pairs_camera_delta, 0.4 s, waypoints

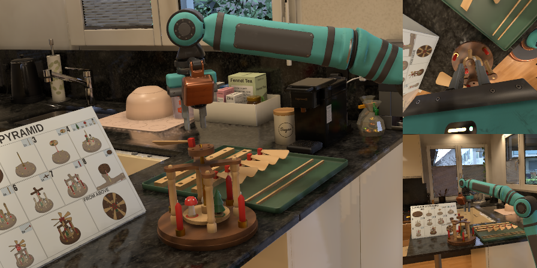R -15 -24 1423, 8 97 24, 98 -12 17, 26. Camera 1469, -8 -97 -25

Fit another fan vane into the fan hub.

position x=+17 y=+29 z=+77 rotation rx=+3.6 ry=+41.0 rz=+10.3
